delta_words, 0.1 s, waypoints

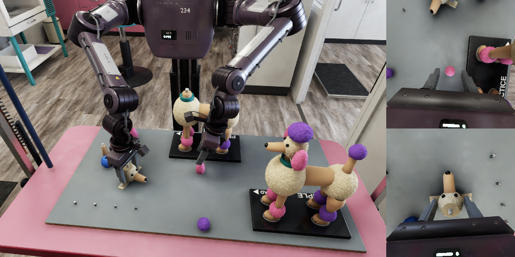R -219 661 570, 0 100 0, -42 0 -91, 63. L 25 604 595, -31 95 3, 9 0 100, 51. Base. Camera 703, 0 63 77, 100 0 0

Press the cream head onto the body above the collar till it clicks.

R right 1 tipaway 0 close 23 L away 1 tipaway 0 B500500500
